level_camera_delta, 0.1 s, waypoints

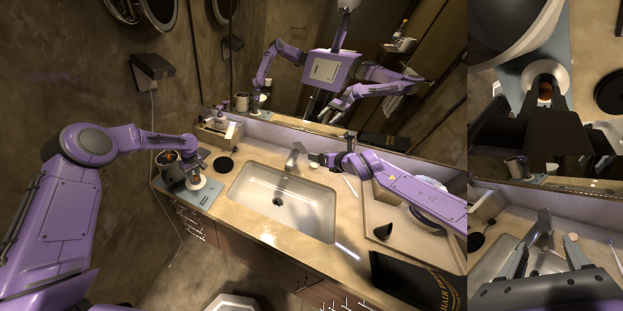R 358 444 476, -9 57 81, 99 0 11, 65. L -192 598 490, 0 100 0, 74 1 67, 27. Base. Head 7 43. Camera 1473, 0 68 73, 100 0 0

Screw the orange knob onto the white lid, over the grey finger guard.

R500500500501500499500 L501494499500501500473 B500500499 E499500
